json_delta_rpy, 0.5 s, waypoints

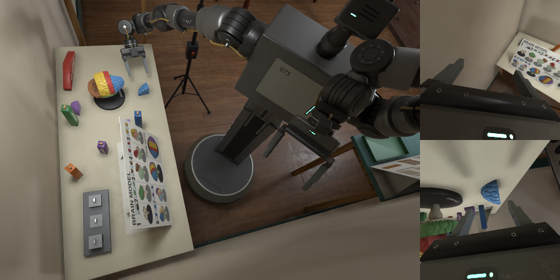R 100 -651 881, 45 64 -63, -82 58 0, 76. L 413 59 1430, 71 0 -71, -31 -90 -32, 110. Base. Camera 713 -112 1955, -43 -4 -90, -51 84 21

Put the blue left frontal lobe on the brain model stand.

{"right": {"position": {"x": 39.8, "y": 57.0, "z": -60.5}, "rotation": {"roll": 0.1, "pitch": 0.0, "yaw": -0.4}}, "left": {"position": {"x": 0.1, "y": -0.4, "z": 0.0}}, "base": {"forward": 0.3, "left": 0.0, "turn_left": 0.0}}
